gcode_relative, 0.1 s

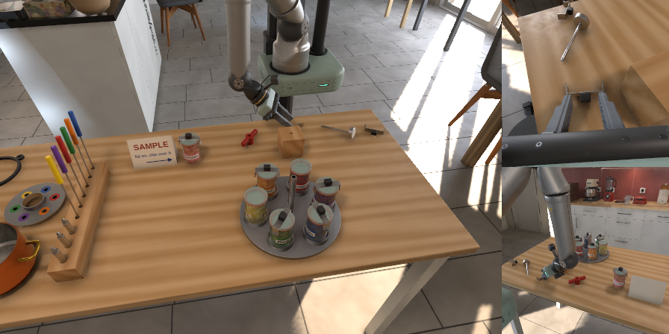R 336 -74 45, 24 72 -65, 95 -32 0, 37. Base. Camera 1168 -326 667, -71 10 -70, 15 99 -2

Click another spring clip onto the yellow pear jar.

G91 G1 X-0.1 Y2.3 Z-5.0
